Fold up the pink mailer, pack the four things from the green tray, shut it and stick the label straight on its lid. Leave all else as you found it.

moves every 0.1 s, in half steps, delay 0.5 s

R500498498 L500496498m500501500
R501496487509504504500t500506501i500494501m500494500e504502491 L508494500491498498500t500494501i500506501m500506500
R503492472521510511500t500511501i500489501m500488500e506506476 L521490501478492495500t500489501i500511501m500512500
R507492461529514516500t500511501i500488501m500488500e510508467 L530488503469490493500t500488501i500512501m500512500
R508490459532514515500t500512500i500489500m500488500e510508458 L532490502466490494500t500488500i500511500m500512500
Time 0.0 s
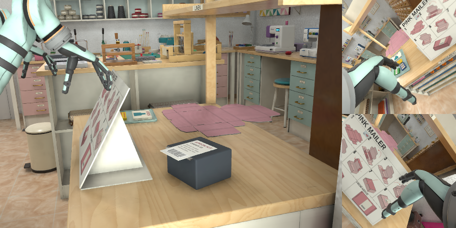C515 R448536445500600500592500539081t513490603i518589604m503590605e387543401 L387538529500600500408500461081t513510603i518411604m503410605e311544518

R508492459532514515500t500511500i500489500m500488500e511510452 L532490502466488494500t500489500i500511500m500512500
R507492461531516515500t500511500i500490500m500489500e511508446 L532488502468488494500t500493500i500506500m500507500
R505492462531516515500t500510500i500495500m500497500e512506439 L530490503468490494500t500490500i500505500
R504492460531514517500t500501500i500499500m500498500e508504432 L530490505467490492500t500498500i500502500m500502500
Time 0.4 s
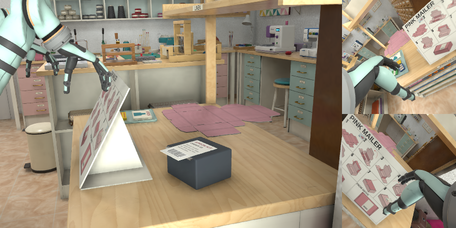C515 R448535442494599511594502534071t513497605i518580606m503581605e387543399 L390537529503599488409497458071t513503605i518420606m503419605e314544519

R506492459533514517500t500502500i500497500m500498500e504502427 L530490503468488494500t500497500i500502500
R507492461532514515500t501513498i500489498m500493499e500500424 L530490503468488494500t501485498i500511499m500507499
R505494462531514515500t500501500i500499500m500498500e492500428 L532490502468490494500t500499500i500502500m500502500
R505494462531514515500e484502450 L532492502468490494500t500492499i500506499m500504500
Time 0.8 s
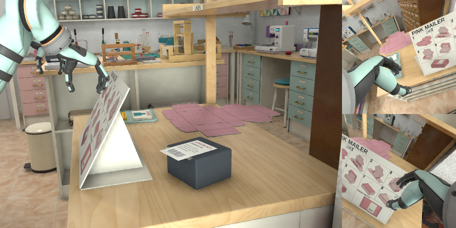C515 R450534434486593535597506524045t513510605i518568606m503568605e390545388 L398535529509593463413489452048t513491605i518431606m504431605e320542521

R505494464532514515500e474508478 L530492503467488492500t499507500i500496500m500499500
R506494466533516517500i500502500e471510493 L528492503468488494500m500499500
R509494471531516517500m500501500 L530492503468488494500
R511494479531514515500e484502483 L530492503468488494500
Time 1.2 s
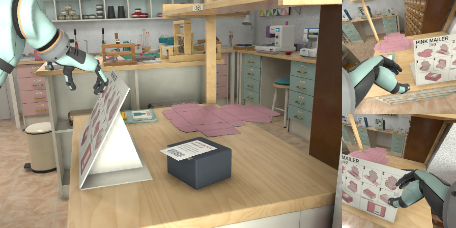C515 R451532426480579558598513515032t513518604i518561605m503564605e391546372 L405533530517579442416481449033t513481604i518437605m504435605e326542521

R515496484531514515500e485502481 L531492501468490494500
R517494485531516515500 L531492501467490492500
R517494487531516515500e487504499 L529494501468488494500
R518494491531514515500e487502491 L530494503468488494500
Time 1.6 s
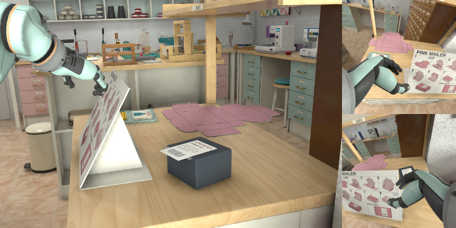C515 R453531419479560578597523508039t513513605i518565606m503565605e386547365 L412531530526561425419471449038t512485604i518435605m504435605e331542519

R517494492532514515500e487502499 L529494501468488494500
R516494490531516515500e486502495 L529492501468488494500e510500491
R516494490531516515500e488502495 L531492499468488494500e502500501
R517494492532514515500e488504503 L531492501468488494500e500500502
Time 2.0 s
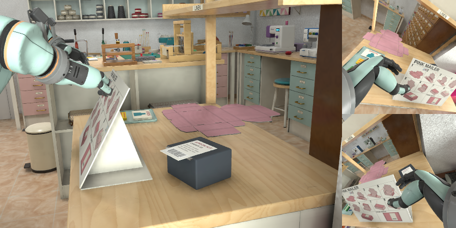C515 R457529416483537591594533504040t513513605i518566605m503566605e383548362 L420530530535538414421462451040t512487604i518434605m504435605e336542516

R517494492532516515500e489502499 L529492501466488494500e502500500
R517494492531516515500e488502495 L529494499466490494500e503500497
R511496495521510511500e493500496 L520494499476492494500e503500497
R503496497509504504500 L508496500
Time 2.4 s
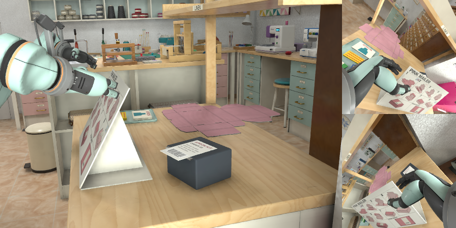C515 R462528415491513599590544503040t513513605i518566605m503566605e380548361 L428528531543514411423454456040t512487604i518434605m504435605e340542514

hold
hold
hold
hold
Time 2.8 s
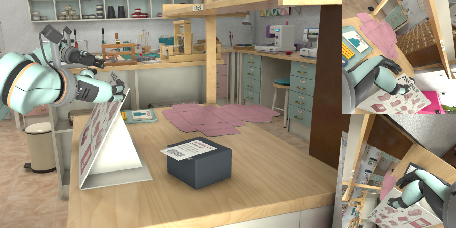C515 R466526413501489599585553505040t513513605i518566605m503566605e378548360 L435526531550489414424447463040t512487604i518434605m504435605e341542514

L498496499
R498494499 L498494499
L496494499
hold
L498498499
hold
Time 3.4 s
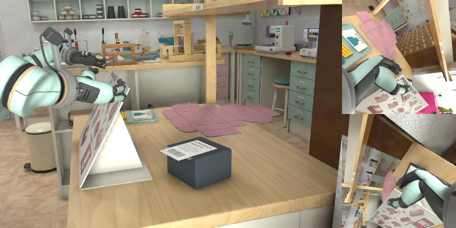C515 R467526413503487599584554505040t513513605i518566605m503566605e377548360 L435526531551487415424447463040t512487604i518434605m504435605e341542514

R498498500
R498506500e501502473 L498506500e484506520
R498520500e503508446 L498520500e470516538
R498534499e505516439 L498534499498500500500e469528543
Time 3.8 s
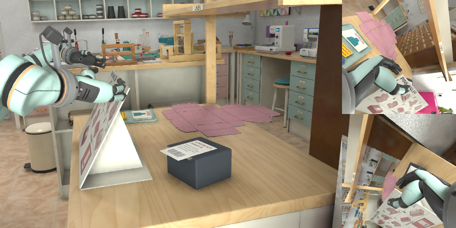C515 R466526413503487599584554505040t513513605i518566605m503566605e377548359 L435525531551487415424447462040t512487604i518434605m504435605e340542514

R500544498500500502500e506520443 L498544500e471534540
R500550498e506522449 L500548500500500500500e474534535
R498542500e506524459 L500542500e481534530
R498536500e508526467 L498536500e486534526
R498538499e509526469 L496538501500500500500e485534524
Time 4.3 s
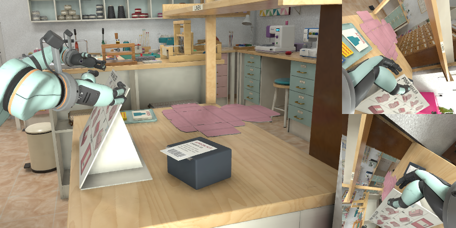C515 R466528413503487599584554505040t513513605i518566605m503566605e378549354 L435528531551487415424447462040t512487604i518434605m504435605e337543518

R498538499e507524471 L496540499e487534524
R498534499e510524475 L498536499e489534523
R498536499e510524475 L500536500e491532523
R498534499e512522474 L498532500e492532525
